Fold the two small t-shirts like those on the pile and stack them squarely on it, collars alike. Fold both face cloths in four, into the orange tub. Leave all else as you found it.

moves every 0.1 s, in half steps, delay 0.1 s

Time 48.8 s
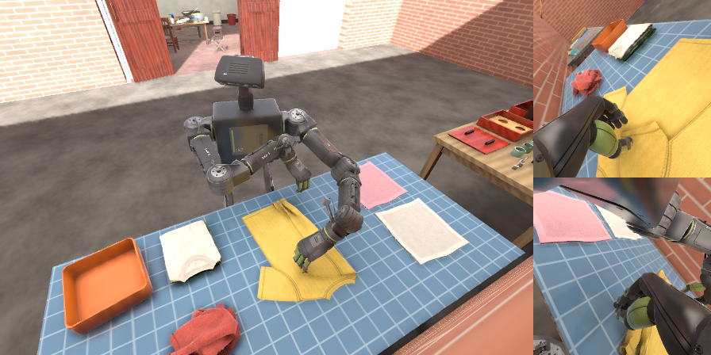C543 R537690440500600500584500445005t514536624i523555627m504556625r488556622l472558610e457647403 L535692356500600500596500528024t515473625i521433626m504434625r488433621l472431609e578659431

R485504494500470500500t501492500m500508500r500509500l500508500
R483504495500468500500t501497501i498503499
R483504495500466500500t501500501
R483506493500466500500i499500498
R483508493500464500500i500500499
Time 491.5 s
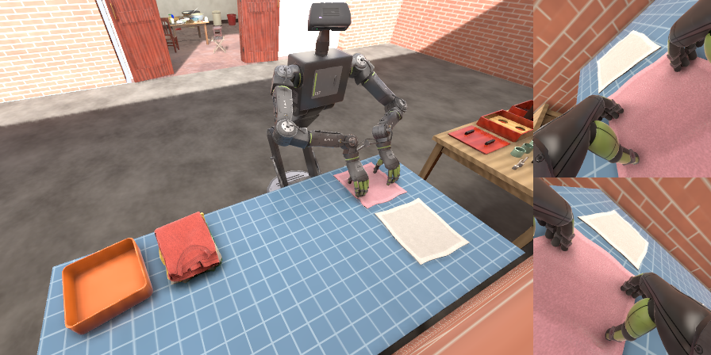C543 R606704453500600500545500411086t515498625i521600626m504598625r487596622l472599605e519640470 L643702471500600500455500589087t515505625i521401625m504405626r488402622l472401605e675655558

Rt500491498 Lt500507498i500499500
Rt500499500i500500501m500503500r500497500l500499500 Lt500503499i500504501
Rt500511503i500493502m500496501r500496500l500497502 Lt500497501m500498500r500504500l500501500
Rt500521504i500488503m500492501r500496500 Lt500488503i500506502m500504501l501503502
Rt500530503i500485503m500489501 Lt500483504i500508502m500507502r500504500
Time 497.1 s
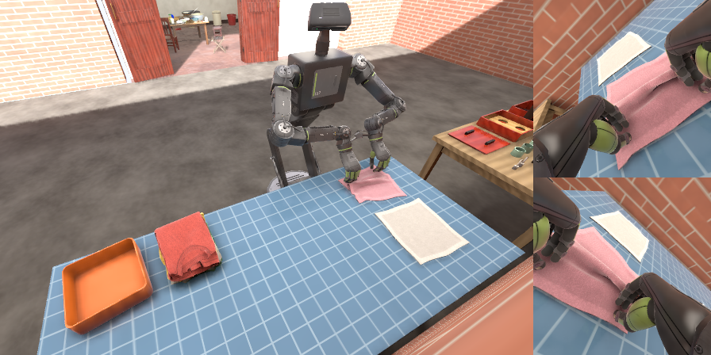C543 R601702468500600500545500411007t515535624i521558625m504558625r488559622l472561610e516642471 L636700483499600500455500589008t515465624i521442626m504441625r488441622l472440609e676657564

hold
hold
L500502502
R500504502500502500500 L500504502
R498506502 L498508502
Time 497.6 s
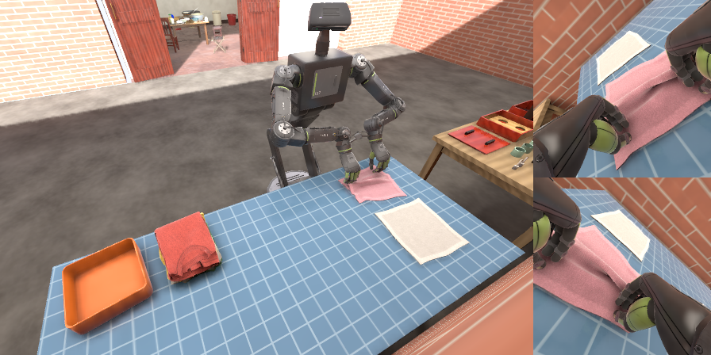C543 R601703468500600500545500410007t515535624i521558625m504558625r488559622l472561610e516642471 L636701483499600500455500589008t515465624i521442626m504441625r488441622l472440609e676658564

R498508502 L498510500502498498500
R498508500 L498510500
hold
Rm500501501 L498506502
hold
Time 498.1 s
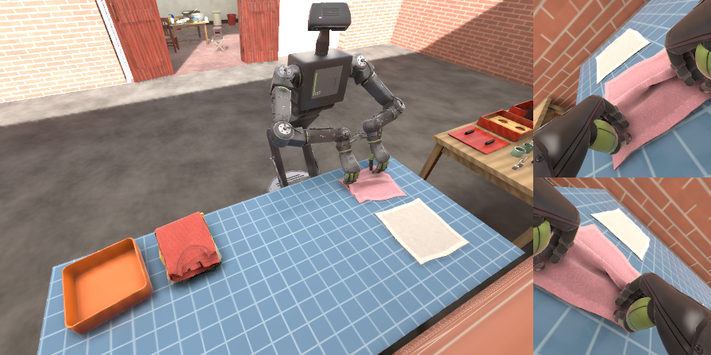C543 R601704468500600500544500410007t515535624i521557625m504558625r488559622l472561610e516643471 L636702483500600500454500589008t515465624i521442625m504442625r488441622l472440609e676658564

Ri500501501
hold
Rt501500501 Lt499500500
R498504502
R495504509i501502500 L497504507
R492504515 L494504513
R489504518500500500500 L493504517
R489504520t500498500 L491504518
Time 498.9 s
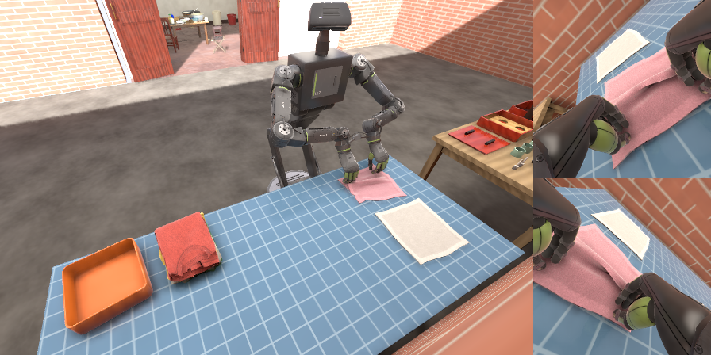C543 R600703470500600500544500410007t515537625i522559626m504559625r488559622l472561610e515643471 L635702485500600500454500589008t514464624i521442626m504441625r488441622l472440609e676659564

R489506520 L491504518
R489506520t500497500 L493506517
R489504520 L493506517t501501500
R489504520i499499500 L491504518i500500499
R489506520 L491504518
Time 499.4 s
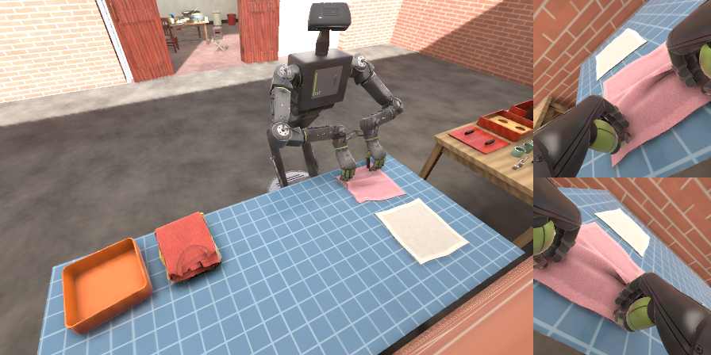C543 R597703475500600500544500410008t515535624i521559626m504559625r488559622l472561610e514645472 L633702489500600500454500589007t515464624i521442625m504441625r488441622l472440609e676660566

R489506518 L493504517
R489504520 L493504517
R489506520 L493504517i500498500r500504500l500503500
R489506520 L491504518t500496499i500501500m500501500r500505500l500504500
R489504520 L491506518t501491497i500503499m500502499
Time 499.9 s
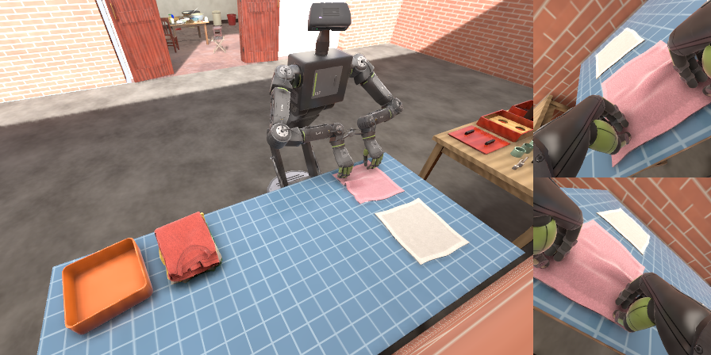C543 R595703479501600500544499410008t515535624i521559626m504559625r488559622l472561610e513646473 L631702493500600500454500589007t515463624i521441625m504442625r488444622l472442609e676661568

R489504520t499498500 L493506517t501489496i500505498m500503498
R491506518 L492504515i500504499m500503499
R492506513 L494504511t500496499
Lt500497499
Rt500499501i501499499 L498502502t500498500r500501500l500501500
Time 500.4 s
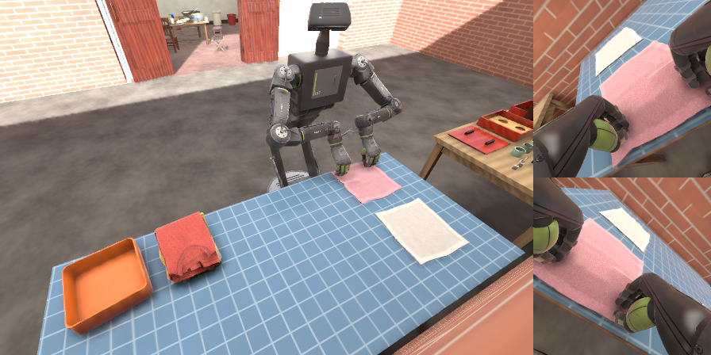C543 R594703482501600500544499410009t515535624i521558626m504559625r488559622l472561610e512647473 L630703496501600500454500589000t516455621i521444624m504445624r488446622l472443609e676661569

Lt500500501
R498504502t500492501i501507500m500507500r500506500l500506500 Lt500502501i500501500m500500501
R498502502t500488500i500511500m500511500r500509500l501507500 L500500502t500505501i500498500m500497501r499497500l500497500
R498500502t500486500i500512500m500512500l501507500 L500498502t500512502i500493501m500492501r500492500l500493500
R498498502t500488500i500509500m500509500 L500496500t500516502i500490501m500489501r500488500l500489500
R500496500i500504500 L500496500t500514502i500491501m500490501r500489500l500493500
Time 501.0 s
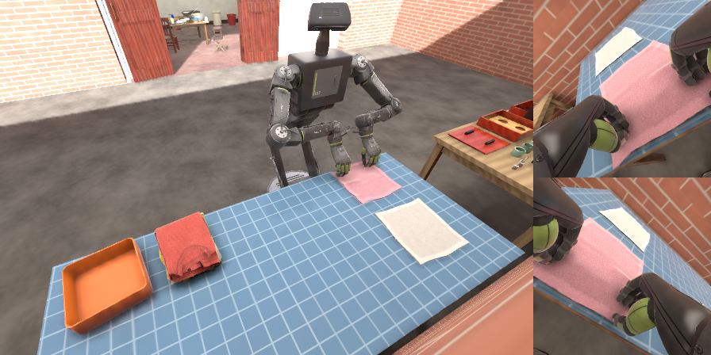C543 R593703482500600500544500410030t515524624i522569625m504569625r487567622l473569610e512647473 L630702496500600500454500589007t515463623i521440625m504440625r487441622l472440609e676661569

R500494500t500503500i499502500r500498500l500499500 L498494500i500494501l500493500
R500492502t501516498i499495500m500497500 L500492500
R500490502t500505500i500497501r500501500l500501500 L500490500i500499500
R502490498i500497500m500496500r500501500 L502490498
R508490476t500506499i500497500 L509488482
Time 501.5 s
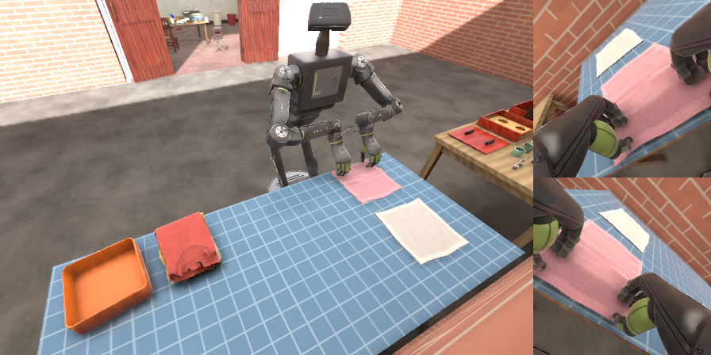C543 R594701482500600500544500410024t515529624i521568625m504569625r487567622l473569610e512646473 L630700496500600500454500589026t515474625i521432626m504432626r487432622l473431609e676660569

R517490455t500498500i500499500 L519486466500502500500
R521490446500498500500e506476489 L523486458
R522490448t500495501 L523486458
R519496456 L520494464
R515504467500500500500 L517504471
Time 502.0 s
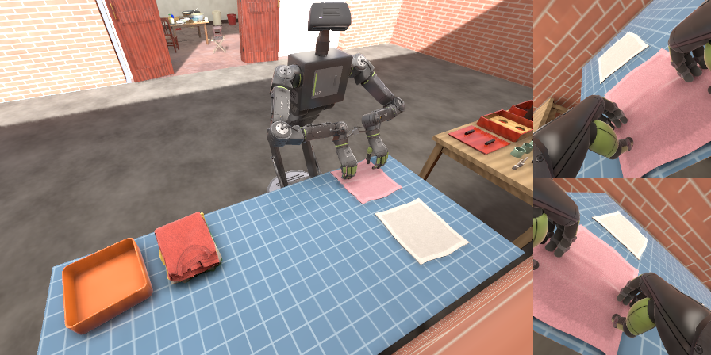C543 R598698470500600500545500411025t515527624i521567625m504567625r487568622l473570610e514642471 L635696486500600501455500589027t515474625i521432625m504432626r487432622l473431609e676657564

R513508471 L516508473
R512508472 L515508471e502492489
R512508472 L515510471
R512508474 L514508473
R506506485 L508504485
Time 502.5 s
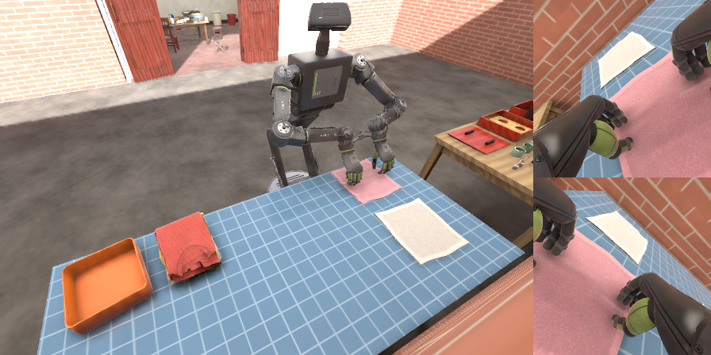C543 R602700462500600500545500411026t515526624i521567625m504567625r487568622l473570610e516642471 L640698478500600501455499589027t515474625i521432625m504432626r487432622l473431609e676656561

hold
R498500502
hold
hold
hold
R500506502 L499506504
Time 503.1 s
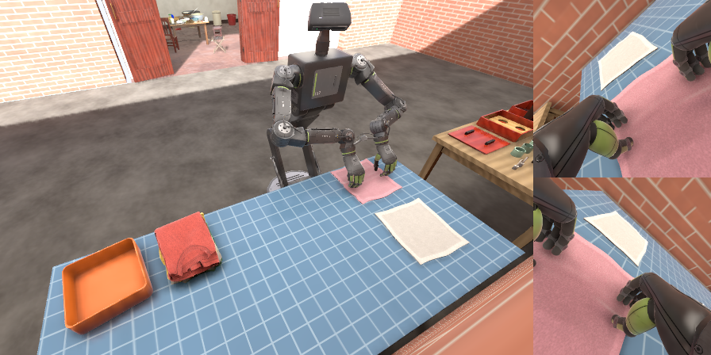C543 R603701460500600500545500411026t515526624i521567625m504567625r487568622l473570610e516642471 L641698477500600500455500589027t515474625i521432625m504432626r487432622l473431609e676656561

R500512502 L501514504
R500518502 L501520504498500502500
R500520502 L501522504
R500516502 L501518504
R501512504 L500512502
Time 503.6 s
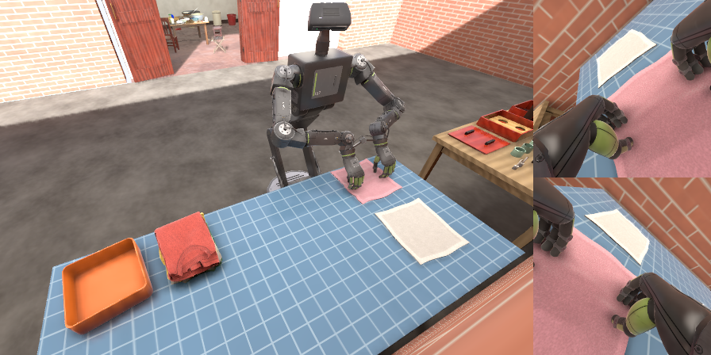C543 R603704460500600500545500411026t514526624i521566625m504567625r487568622l473570610e517643471 L641702477499600499455500589026t515474625i521433625m504432625r487432622l473431609e676658562

Ri500501500m500500501
R498510502 Lt499499500
R498508502
Rt502500500 L499508504
Ri500501501 Lt499499499
R498506502
Ri500502501m500501500
Rt502500500 L500508502m500501500
hold
Rt501505500i500495500m500495500r500494500l500495500 Lt500496500i500504500m500505500r500506500l500505500
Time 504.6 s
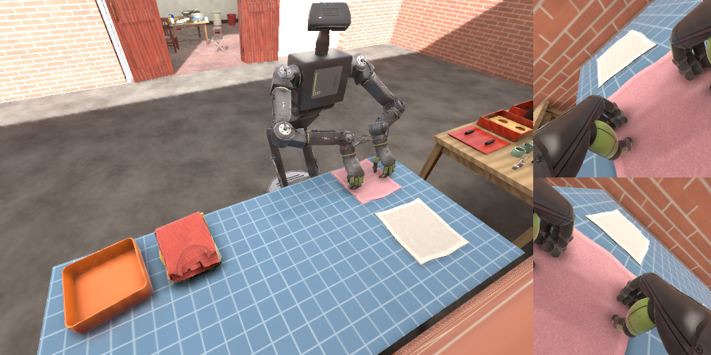C543 R603704461500600500545500411026t515526624i521567626m504567625r487568622l473570610e517644471 L641702477499600499455501589026t515474624i521433625m504433625r487432622l473431609e676658562

Rt500504500i500494500
R498508502t500504500i500493500m500495500r500494500l500494500 Li500505500m500505500r500506500l500506500
R498508502t500504500i500493500m500495500r500494500l500494499 Lt500497500i500505500m500505500r500506500l500506500
Rt500504500i500493499m500495500r500494500l500494500 Lt500497500i500505500m500505500r500506500l500506500
Rt500504500i500492499m500495500r500494500l500494500 Lt500497500i500505500m500505500r500506500l500506500
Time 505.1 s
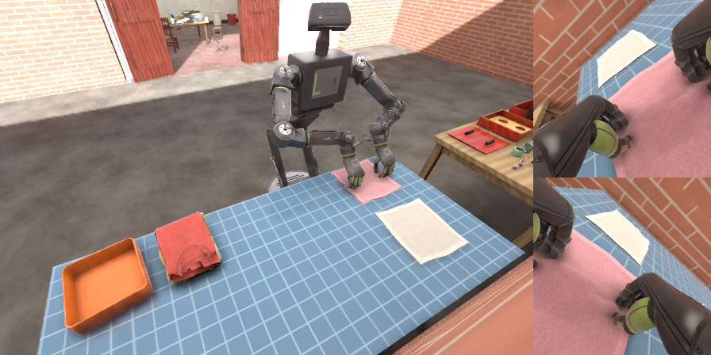C543 R604704460500600500545500411012t515531624i521558626m504560625r487558622l473561609e517644471 L641702477499600499455501589015t515470624i521439625m504440625r487442622l472440610e676658562

Rt500505500i500493500m500495500r500494500l500495500 Lt500496500i500505500m500505500r500506500l500506500
Rt500505500i500495500m500495500r500494500l500494500 Lt500496500i500505500m500505500r500506500l500506500
Rt500506500i500493499m500495500r500494499l500494500 Lt500495500i500505500m500505500r500506499l500506500
Rt500507500i500494498m500495500r500494499l500494500 Lt500495500i500506500m500505500r500506499l500506500
Rt500503499m500494499l500495500 Lt500494500i500506500m500506500
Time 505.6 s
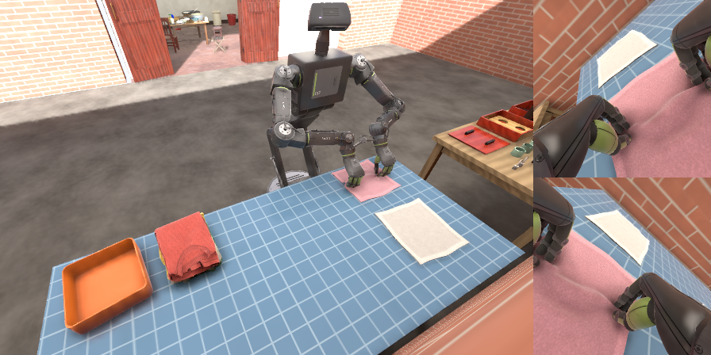C543 R604703461500600500545500411003t515535626i521552626m504553626r487549621l472552610e517643471 L641702477499600499455501589005t515466625i521446626m504446626r487451621l472449610e676658562

R498506502i500498499m500494499 Lt500493500i500507499m500506500
Rt500512497i499494498m500497499 Lt500492499i500506498m500507499
R496508503t502524492i499489496m501496497 L499508504t501484495i499509496m500505497
Rt504534485i498483492m501493495 Lt503472489i498515494m501508495
Rt504536483i498481491m501491495 L499508504t504463483i497520491m501511494
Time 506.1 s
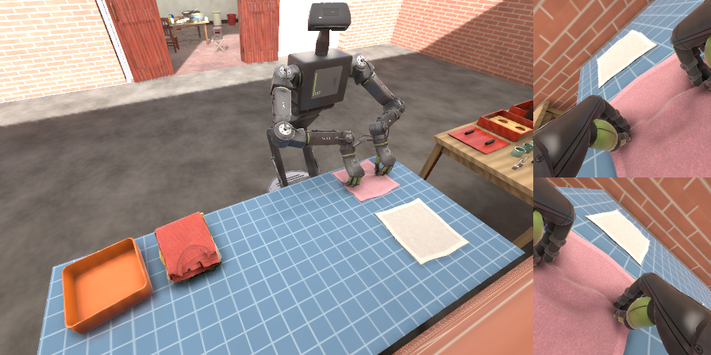C543 R604703461500600500545500411000t515536625i522551626m504552626r487547621l472549610e517644471 L641702477499600499455500589000t515464625i522449626m504450626r487453621l472451610e676658562

Lm501510495
hold
hold
L498508502m500511494
R498506500
hold
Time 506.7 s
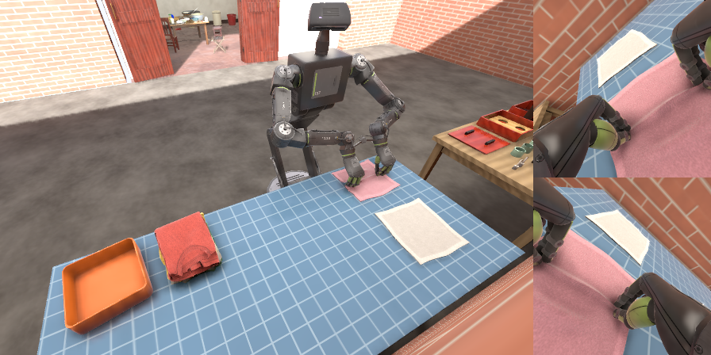C543 R604703461500600500545500411000t515537625i521552626m504552626r487547621l472549610e517644471 L641702477499600499455500589000t515463625i522450625m505450626r487453621l472451610e676658562

hold
R498508500 Lm500508496
hold
R498506500m500491495
L500508502
hold
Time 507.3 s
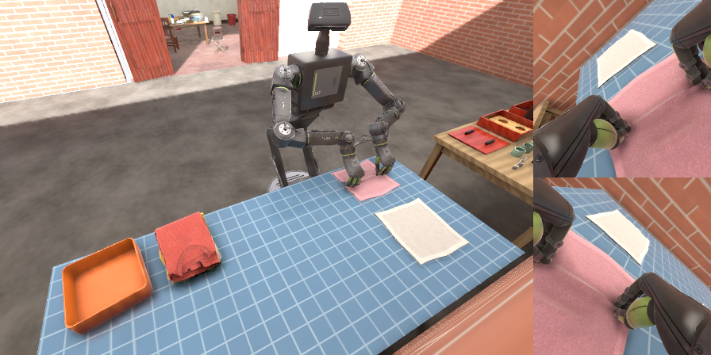C543 R604703461500600500545500411000t515537625i521552626m504552625r487547621l472549610e517644471 L641702477499600499455500589000t513456623i522453625m504453625r487453621l472451610e676658562

hold
hold
R498498500 L500498502
R498488500 L500488502
R498482500 L502482500
R500478500 L500478498502500498500
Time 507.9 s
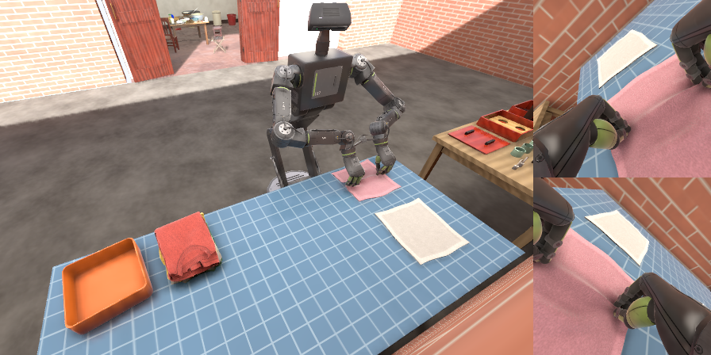C543 R604701461500600500545500411000t516538625i521552626m503550625r487547621l472549610e516643471 L641700477499600500455500589000t513456623i522452625m503453625r487453621l472451610e676657562

R500478498 L500476498m501508496
R500478498 L498476498
R498480500 L500478500
R500482500 L500478500t502503502i499497501m502496501r500496500l500496500
R500488500 L500486500t502503501
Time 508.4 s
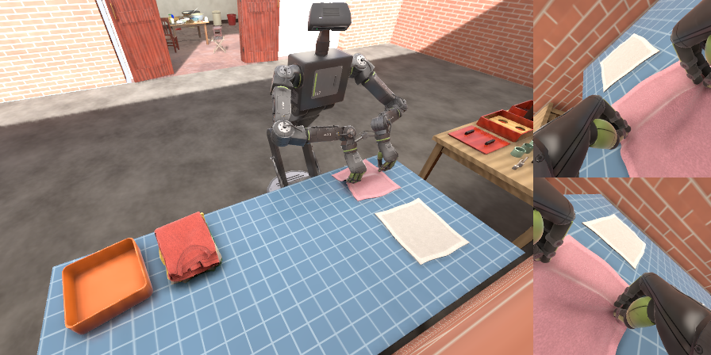C543 R604696460500600500545500411000t516538625i521552626m503550625r487547621l472549610e516640470 L641694477500600501455500589000t513456624i522451625m502453625r487453621l472451610e676655560

Lt502502501
Lt502492497i500505498m501501499
Lt502490497i500506498m500502498
Lt502495499i500503499m500501499
Lt501497499i499502499
Lt501498500
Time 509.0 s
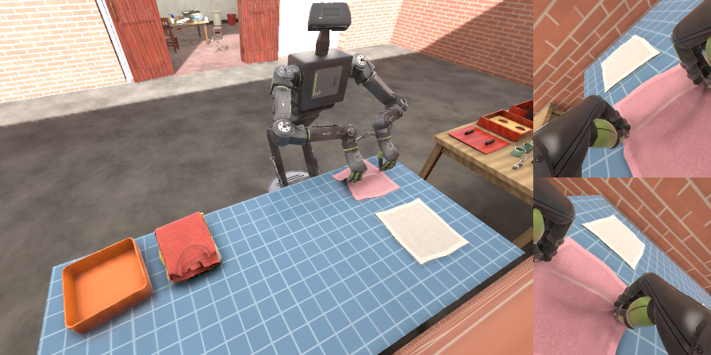C543 R604695460500600500545500411000t516538625i521552626m503550625r487547621l472549610e516640470 L641693477500600501455500589000t514458624i521450626m504450625r487450621l472447610e677655560

Lt501498499i500501500
hold
Lt501497499
R498502502 Lt501499499i500497501m500499500r500498501l500498500
R498504502 Lt501507500i501491501m500493500r500491501l498492500
R498508502 Lt501516501i501483501m499480503r500486501l499485500
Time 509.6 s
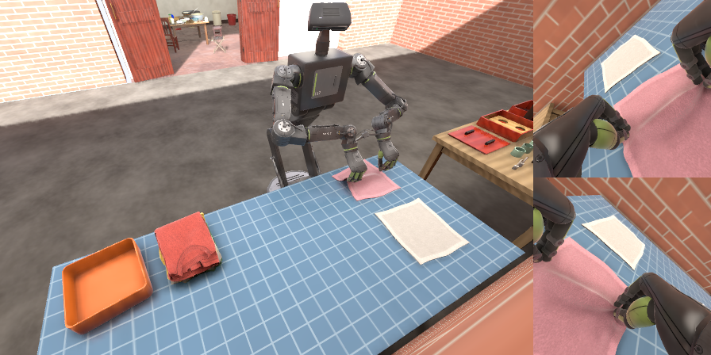C543 R604695460500600500545500411000t516538625i521552626m503550625r487547621l472549610e516640470 L641693477500600501455499589000t514459624i521448626m504449625r487448622l472446610e677655560

R498508502 Lt501519500i500482500m500486500r501484500l500486500
R498508502 L498500502i499486499m500489499r501491499l501490500
R498508502 L496500503t500506499i499493498m500494498r500492499l501492499
R498508502
R498508502
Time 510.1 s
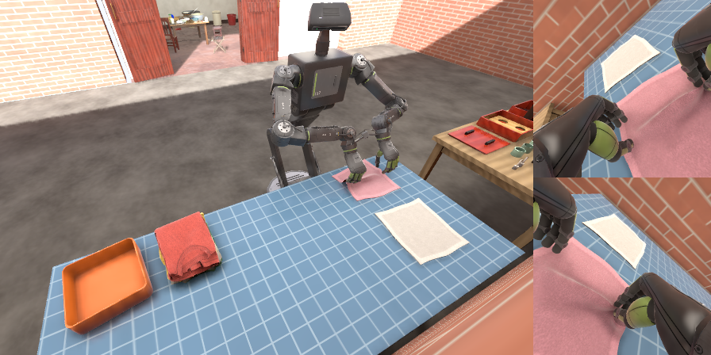C543 R603697460500600500545500411000t516538625i521552626m503550625r487547621l472549610e516641470 L641693477500600501455500589033t515478624i521430626m504430625r488430621l472428609e676655560

R498508502 L498504500498498500500l500499500
R500510502 L498508500
R500510502 L496510503500500500500
R498508502 L498510502
R498508502 L498512502
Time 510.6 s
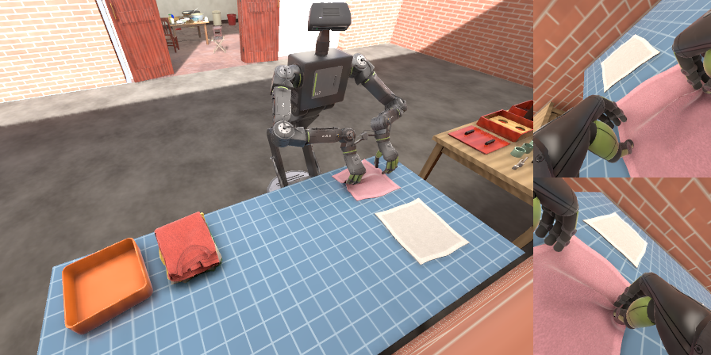C543 R604699460500600500545500411000t516538625i521552626m503550625r487547621l472549610e516642471 L641695477500600500455500589034t515478624i521429625m504429625r487428621l472426609e676656560

R498508502 L498512502
R498506502 L498510502
hold
hold
hold
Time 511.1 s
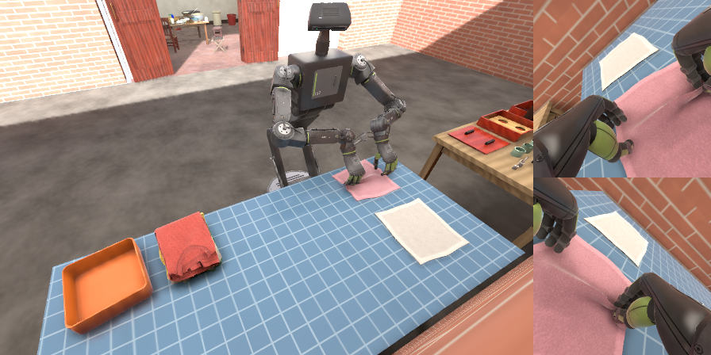C543 R603701460500600500545500411000t516538625i521552626m503550625r487547621l472549610e516643471 L641697477500600500455500589034t515478624i521429625m504428625r487428621l472426609e676656560

L496506503
L496512503
L496516503
L496514503
hold
L498504502
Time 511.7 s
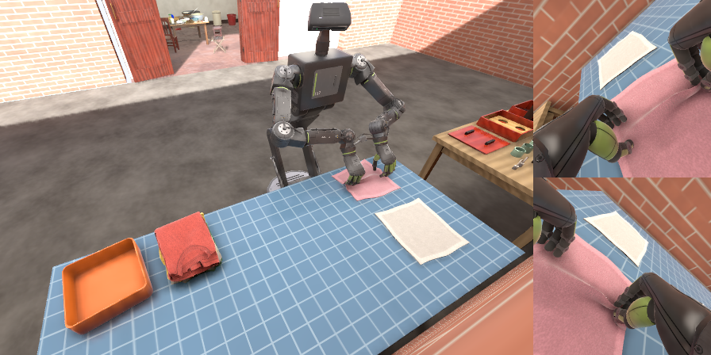C543 R603701460500600500545500411000t516538625i521552626m503550625r487547621l472549610e516643471 L640700477500600500455500589034t515478624i521429625m504428625r487428621l472426609e675658561

hold
hold
hold
L500506502
L500510502
L500514502
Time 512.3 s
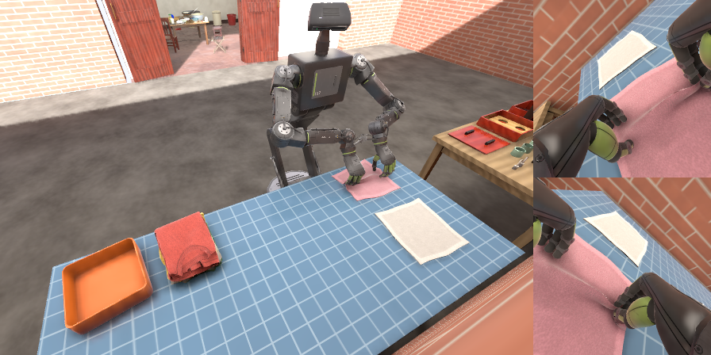C543 R603701460500600500545500411000t516538625i521552626m503550625r487547621l472549610e516643471 L640701477500600500455500589034t515478624i521429625m504428625r487428621l472426609e675658561

L498514500498502500500
L498512500
L500510502
Lr500504500l500504500
Lt501495500i500501500r500505500l500505500
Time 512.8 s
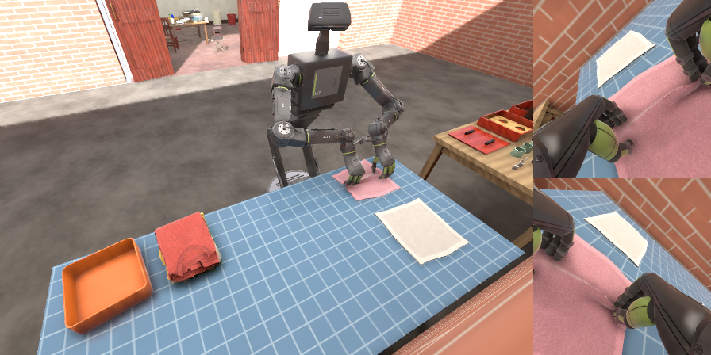C543 R603701460500600500545500411000t516538625i521552626m503550625r487547621l472549610e516643471 L640702477500600499456501590034t514478624i521430625m504429624r487428621l472426609e674659562

Lt501490499i500504500m500501500
Lt501488498i500505499m500502500
Lt501491498r500502500l500502500
L499508504t500498500i500502500r500503500l500503500
Lt500502501m500501501
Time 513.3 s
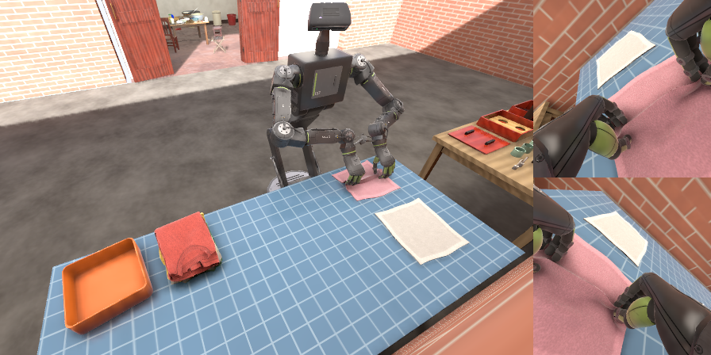C543 R603701460500600500545500411000t516538625i521552626m503550625r487547621l472549610e516643471 L640703476500600499456501590021t515468622i521433624m504431624r487434621l472432609e674659562

Lt500504502i500500501
L499508504502500500500t500504501r500501500l500502500
Lt500497500i500504500m500503500r500502500l500502500
Lt501485496i500509498m500506499l500502500
L499508504t503475490i500515495m500509497r500502500l500502500
Lt503476490i499514495m501509498r500503500l500503500
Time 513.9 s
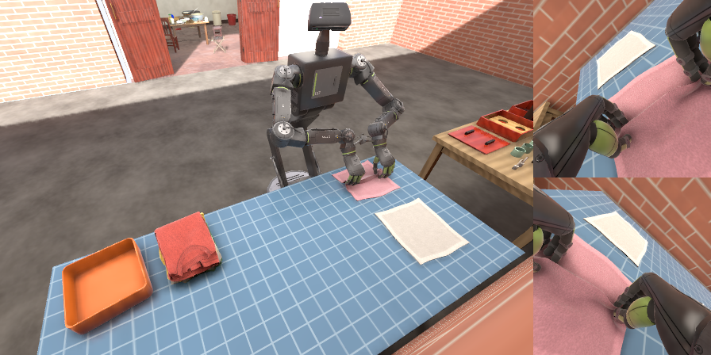C543 R603701460500600500545500411000t516538625i521552626m503550625r487547621l472549610e516643471 L640703477500600499456501590009t516461622i521439624m504436624r487438621l472436609e674659562

Li499511497
L499506504i499511497r500502500l500502500
L499508504t502483492i500512496m500505499r500502500l500502500
Lt502482492i500513496r500503500l500503500
Lm500506499
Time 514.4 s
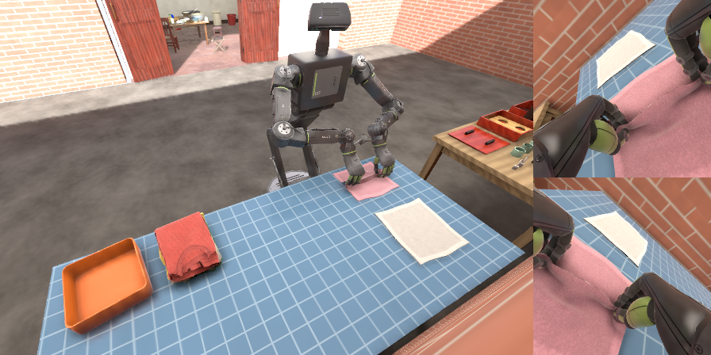C543 R603701460500600500545500411000t516538625i521552626m503550625r487547621l472549610e516643471 L640703477500600499455501590001t516457621i521441624m504441623r488442621l472440609e674659562

Lt502481491i499514495l500502500
Lm500506498r500502500l500502500
Lt502480491i499515495m500506498
hold
L499508504l500501500
Lt502479490m500507498r500501500l500501500
Li499516494
Lr500501500l500501500
Lt502478489m501507497r500501500l500501500
hold
Li500516494l500501500
hold
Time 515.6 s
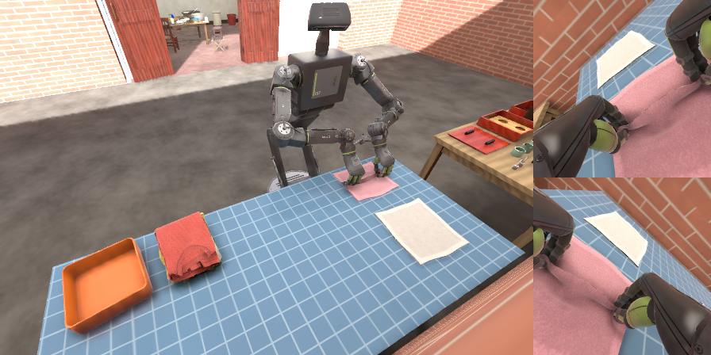C543 R603701460500600500545500411000t516538625i521552626m503550625r487547621l472549610e516643471 L640702477500600499455501590001t517458622i521442625m504443624r488446621l472445609e674659562

hold
Lt502477489
L499508504
R500492500e501490496 L499500504m500507497r500501500
R502482500e501484494 L498488502i499517494
R502474500 L500474500502498500500m500508497
R502470500 L502466500502498500500t502477489l500501500
R501468496 L500464500t502476488i498517493r500501500
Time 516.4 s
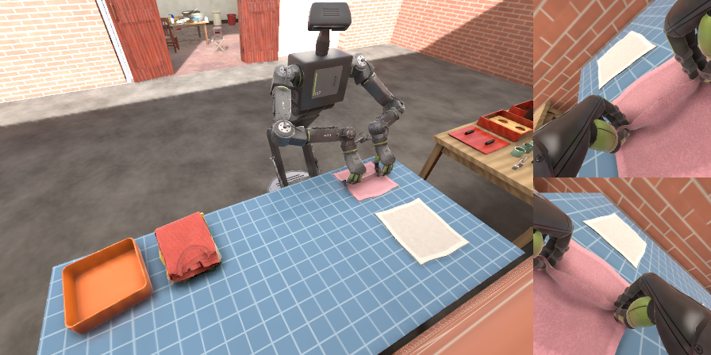C543 R604696460500600500545500411000t516538625i521552626m503550625r487547621l472549610e517640470 L640699477500600500455500589000t517458622i522442626m504443624r488447621l472445609e675657561

R501466494 L502462498m501508497
R503462493498500498500 L501460496l500501500
R505460491 L503460495i498518493
R504462489498500498500 L505456491498500498500t502475488
R506462487495500497500 L508456487496500499500r500501500
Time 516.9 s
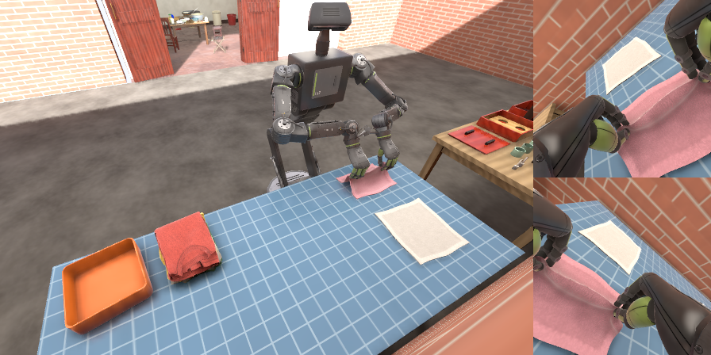C543 R605686457501600499545499411000t516538625i521552626m503550625r487547621l472549610e517635468 L641688475500600500455500589000t517458622i522442626m505444625r488448621l472447609e676653558

R506464487495500497500e503480493 L508458485496500499500
R508468485496500499500e505478493 L509462482495500497500l500501500
R509472480494500499500e505484495 L511464480495500497500
R511474480493500497500e503486495 L511470480493500497500
R511476478493500497500 L512474476493500497500
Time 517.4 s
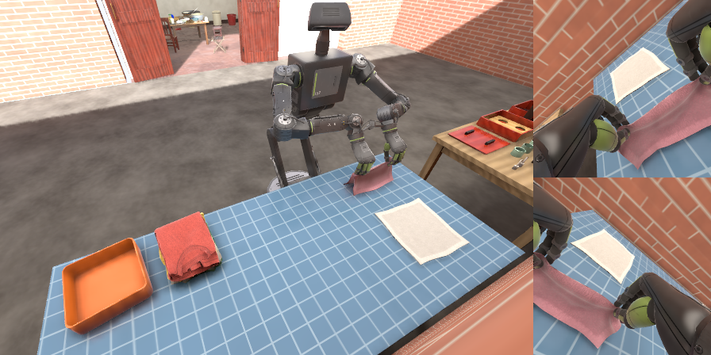C543 R607677452503600494545494411000t516538625i521552626m503550625r487547621l472549610e518631467 L644677470503600496455505589000t517458623i522442626m505444625r488449621l472447609e677649554

R512476476493500497500 L514476473493500497500
R514480473495500497500 L515478471493500497500e502482488
R512482472495500497500 L513482471493500497500i498519492
R512484472493500497500 L513482471493500497500
R514488473493500495500 L513486471493500495500
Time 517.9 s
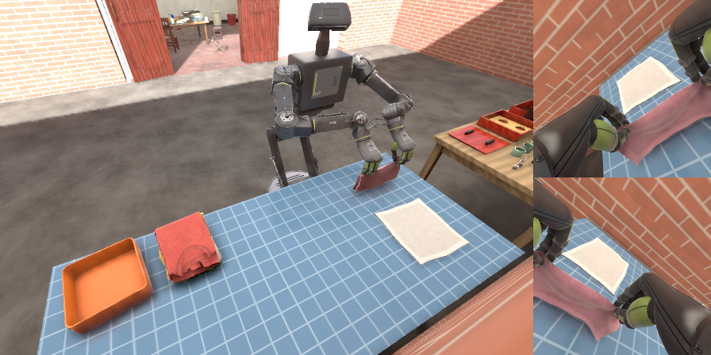C543 R611671445506599489545488411000t516538625i521552626m503550625r487547621l472549610e520628466 L648671462505599490455511589000t516458623i521442626m505444625r488449621l472448609e677646550

R514490475493500497500 L513488471493500495500m500508496
R511492478493500497500 L514492473493500497500
R506496485 L510494484
L501498496
R500500500
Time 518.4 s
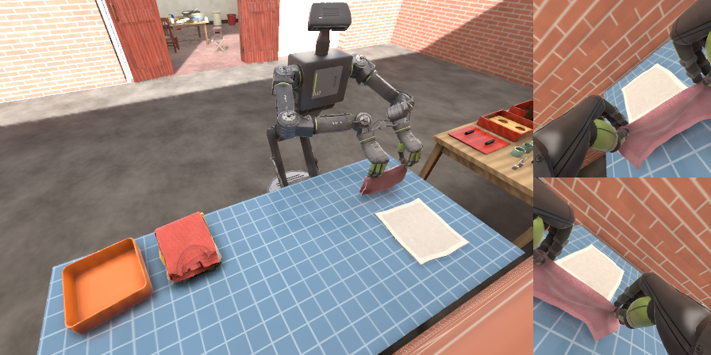C543 R614669438508599485544483412000t516538625i521553626m503550625r487547621l472549610e522628466 L651668456508599486455516588000t516458622i520442626m504444625r488449621l472448609e676645548

hold
hold
hold
hold
hold
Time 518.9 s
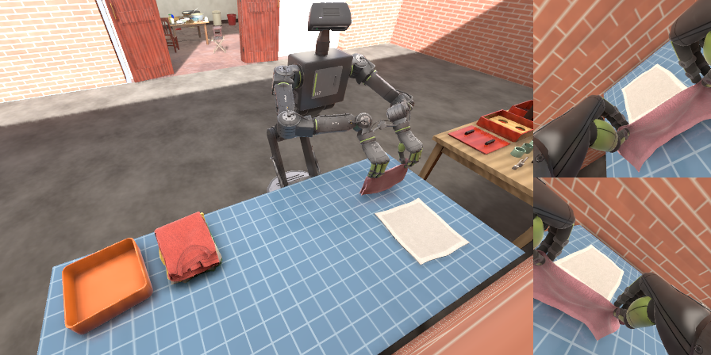C543 R614669438508598485544483412000t516538625i521553626m503550625r487547621l472549610e522628466 L651668455508599486455516588000t516458622i520442626m504444625r488449621l472448609e676645548

hold
hold
hold
hold
hold
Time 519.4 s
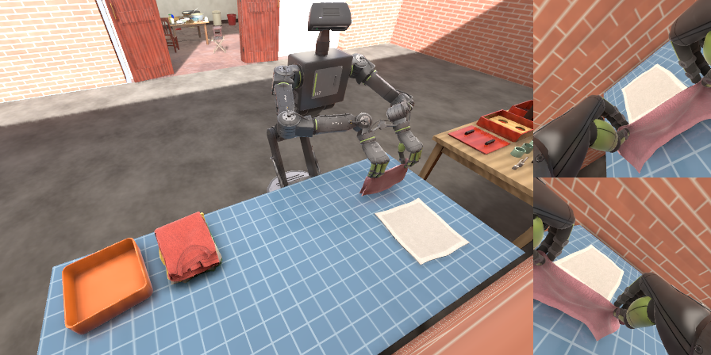C543 R614669438508598485544483412000t516538625i521553626m503550625r487547621l472549610e522628466 L651668456508599486455516588000t516458622i520442626m504444625r488449621l472448609e676645548

hold
hold
hold
hold
hold
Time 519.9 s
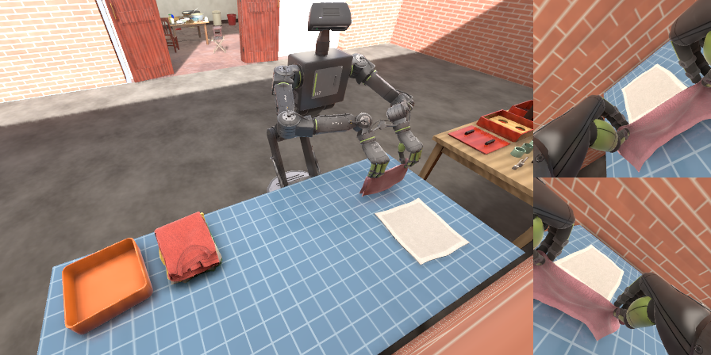C543 R614669438508598485544483412000t516538625i521553626m503550625r487547621l472549610e522628466 L651668456508599486455516588000t516458622i520442626m504444625r488449621l472448609e676645548

hold
R497510507498500498500 L497510507496500499500
R494520511496500499500 L496520511493500497500
R492528513494500499500 L494524515491500495500
R492526515493500497500 L493522517491500495500
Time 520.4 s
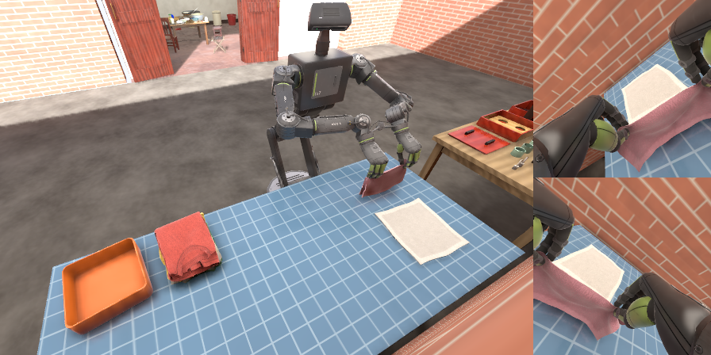C543 R614672440509598483544480412000t516538625i521553626m503550625r487547621l472549610e521630467 L651671457509598482456520587000t516458622i520442626m504444625r488449621l472448609e676647551

R491524518491500497500 L491522520491500495500
R489520520491500495500e488508502 L488518522491500495500t503475488
R488516522491500495500e486508502 L488514524489500496500
R488514524489500496500 L486514527489500496500
R487514529489500494500 L485512531489500494500
